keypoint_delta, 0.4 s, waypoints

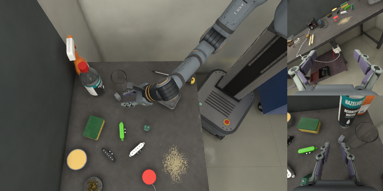R -78 759 271, -68 73 10, 15 0 99, 34. L 501 729 -148, -91 41 8, 25 39 89, 106. Camera 1646, -1 94 35, 100 1 0

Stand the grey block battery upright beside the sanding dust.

R481502472503498570543498555 L500500500500500500500500500
